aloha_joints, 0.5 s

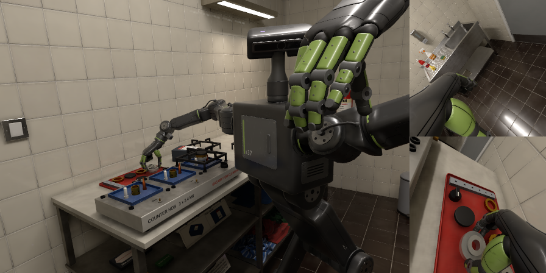R joints 85 114 -104 77 125 -45 -50, 242 -699 910, 0 0 -100, 100 -6 0, 48, tips 15 13 124, 24 76 125, 6 76 125, -10 41 57, -21 41 53. L joints 27 115 16 100 115 -90 16, 324 426 1302, 0 0 -100, -100 0 0, 96, tips 15 12 123, 21 -106 124, 4 -106 125, -13 -107 122, -28 -104 102. Torso joints 429. Base. Camera 598 635 1350, -44 -87 -21, -88 46 -6
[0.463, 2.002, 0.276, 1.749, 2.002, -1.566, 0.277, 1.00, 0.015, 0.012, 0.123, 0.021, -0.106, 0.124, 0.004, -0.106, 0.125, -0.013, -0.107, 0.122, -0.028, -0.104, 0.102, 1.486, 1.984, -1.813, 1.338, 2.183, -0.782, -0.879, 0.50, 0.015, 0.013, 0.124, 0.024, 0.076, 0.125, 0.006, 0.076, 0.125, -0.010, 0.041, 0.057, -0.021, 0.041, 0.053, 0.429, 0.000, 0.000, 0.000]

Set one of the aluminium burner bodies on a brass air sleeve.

[0.463, 2.002, 0.276, 1.749, 2.002, -1.566, 0.277, 1.00, 0.015, 0.012, 0.123, 0.021, -0.106, 0.124, 0.004, -0.106, 0.125, -0.013, -0.107, 0.122, -0.028, -0.104, 0.102, 1.442, 1.984, -1.581, 1.556, 2.106, -0.980, -0.885, 0.35, 0.016, 0.034, 0.121, 0.023, 0.065, 0.123, 0.006, 0.066, 0.123, -0.011, 0.042, 0.056, -0.022, 0.041, 0.051, 0.429, 0.000, 0.000, 0.000]
